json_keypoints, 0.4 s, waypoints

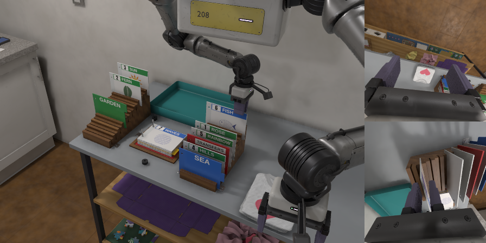R -81 32 226, 8 0 -100, 99 -13 8, 18. L 536 289 387, 0 0 -100, 0 -100 0, 94. Base. Camera 1016 275 943, -75 -33 -57, -40 92 0
{"right": {"points": [-90.0, 31.9, 346.0, -99.4, 34.4, 224.9, -61.7, 29.4, 227.9]}, "left": {"points": [535.8, 289.4, 506.7, 535.8, 232.5, 386.7, 535.8, 346.5, 386.7]}, "base": [0.0, 0.0, 0.000]}

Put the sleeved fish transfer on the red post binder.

{"right": {"points": [-77.7, 47.5, 326.3, -96.5, 49.6, 206.3, -58.7, 44.9, 206.3]}, "left": {"points": [535.8, 289.4, 506.7, 535.8, 232.4, 386.7, 535.8, 346.4, 386.7]}, "base": [0.0, 0.1, 0.000]}
